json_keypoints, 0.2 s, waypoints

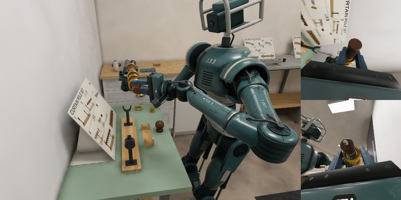R 470 -162 327, -17 65 75, 98 0 21, 53. L 471 127 331, 80 -60 -8, 10 0 99, 27. Base. Camera 518 833 605, -14 -89 -43, -99 16 -1
{"right": {"points": [489.4, -239.2, 238.0, 434.0, -161.8, 319.6, 505.3, -161.6, 335.2]}, "left": {"points": [375.6, 199.2, 340.3, 473.6, 127.4, 354.2, 468.8, 127.2, 307.5]}, "base": [0.0, 0.0, 0.000]}

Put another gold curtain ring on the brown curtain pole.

{"right": {"points": [489.6, -213.2, 237.0, 438.9, -135.7, 319.6, 501.0, -135.6, 333.2]}, "left": {"points": [375.2, 178.6, 340.4, 471.6, 106.4, 341.7, 469.6, 106.1, 321.8]}, "base": [0.1, 0.0, 0.000]}
